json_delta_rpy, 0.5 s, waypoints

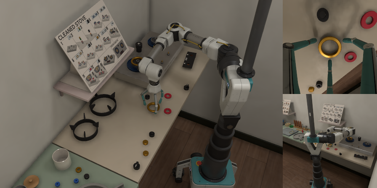R 434 -145 20, 0 0 -100, -96 29 0, 97, tips 0 -55 199, 47 27 200, -47 28 200. Base. Camera 458 1172 1434, 3 -71 -70, -100 -4 0

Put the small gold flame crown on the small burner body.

{"arm": {"position": {"x": 0.0, "y": 0.4, "z": -5.4}, "rotation": {"roll": 0.0, "pitch": -0.1, "yaw": 0.0}, "grip": 0.52, "thumb": {"thumb_x": 0.0, "thumb_y": 4.0, "thumb_z": 0.0}, "index": {"index_x": -3.0, "index_y": -2.0, "index_z": 0.0}, "middle": {"middle_x": 3.0, "middle_y": -1.5, "middle_z": 0.0}}}
